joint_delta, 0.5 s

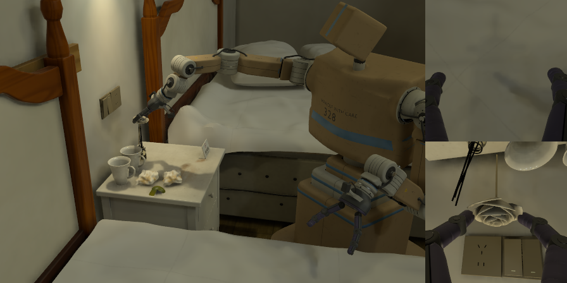R joints 112 45 -100 54 -69 -35 59, 616 -612 219, 41 -61 -68, 83 56 1, 55, tips 0 -36 146, 0 36 147. L joints 8 5 -4 140 6 -88 91, 455 280 122, 74 0 -67, 0 -100 0, 126, tips 0 75 146, 0 -74 147. Torso joints 180. Camera 1265 954 855, -49 -77 -41, -84 54 -1

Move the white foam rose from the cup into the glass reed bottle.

R480486509500449441610484t500503499i500497500 L500500500500500500500500
